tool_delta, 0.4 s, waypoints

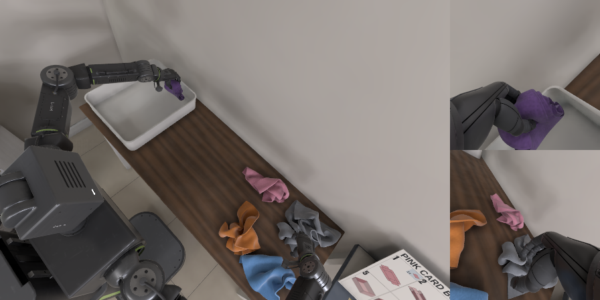R 376 900 71, 0 100 0, 33 0 94, 44, tips 12 11 104, 18 68 105, 3 68 105, -11 68 102, -23 70 92. L -134 882 784, 15 98 13, -75 20 -64, 17, tips 12 -24 105, 18 -53 105, 4 -53 105, -11 -48 102, -23 -48 92. Base. Camera 1828, 11 89 45, 99 -13 0

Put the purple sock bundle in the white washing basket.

R454489536500500502501t500500500i500499500m500500500r500500500l500500500 L495513582501498492485t501497499i500502499m500502499r500501500l500500500 B500500500
